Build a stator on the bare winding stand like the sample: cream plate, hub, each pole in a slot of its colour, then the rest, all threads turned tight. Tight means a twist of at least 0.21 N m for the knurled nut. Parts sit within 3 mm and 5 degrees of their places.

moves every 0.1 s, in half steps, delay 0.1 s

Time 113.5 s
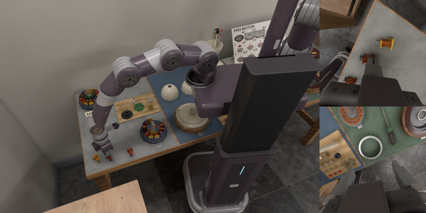C547 R672681490500600501600500508094e655560466 L435733390499600500438500578002e473619406

L503480501
L503458503500498500500
L516434512500488500500
L533424525500474500500
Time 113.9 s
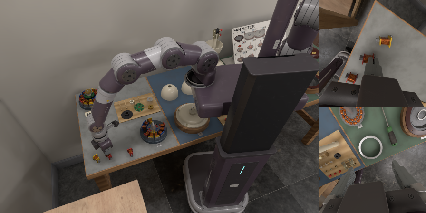C547 R672681490500600501600500508094e655560466 L436728391499600500436499577002e474615406

L555446543500452500500
L573476559499436498500
L582494567501430497500
L583498566502428499500
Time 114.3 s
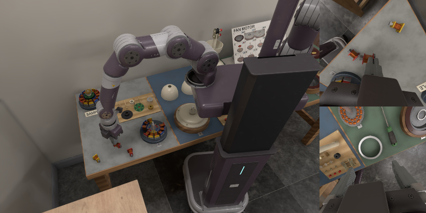C547 R672681490500600501600500508094e655560466 L448719400499600499413499549002e478600410

L585500566500426500500
L585500564500426500500
L580500563502430499500
Re499500498 L574500556502436499500e497488530
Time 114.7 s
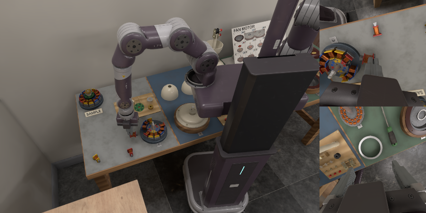C547 R672681490500600501600500508094e655560466 L465719414499600499400498498002e480594417

L558500545501452497500e493494525
Re499500498 L536500529500468500500e493496517
L517498516500484500500
L508498506502494499500
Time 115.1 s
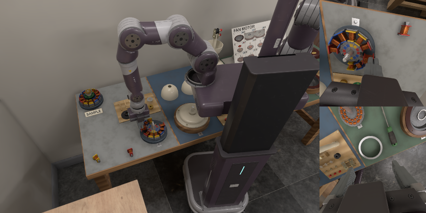C547 R672681490500600501600500508094e655560466 L476719422499600499406499467002e480592423

hold
hold
hold
L500512500
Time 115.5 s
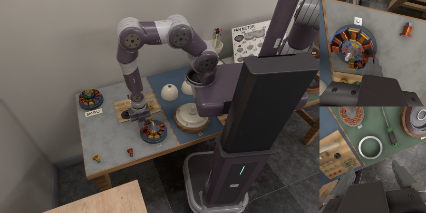C547 R672681490500600501600500508094e655560466 L476719422499600500406499466002e480592423

L500526500
L502530499
L502524499
L502512499
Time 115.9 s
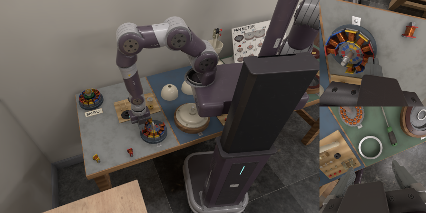C547 R672681490500600501600500508094e655560466 L476724422499600500406500466002e478597422

hold
L503498501
hold
hold
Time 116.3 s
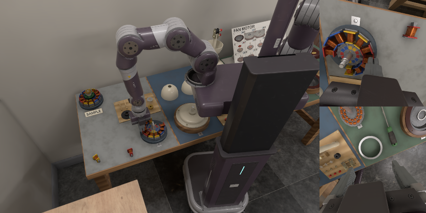C547 R672681490500600501600500508094e655560466 L476725422499600500406499466002e477598422

hold
L500508500
L502516499
L502512499
L500504500498498501513
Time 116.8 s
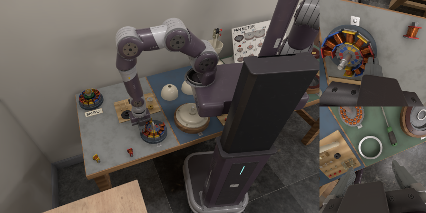C547 R672681490500600501600500508094e655560466 L476727422499600500406499466002e477600422

hold
L503500501500500500500
hold
hold
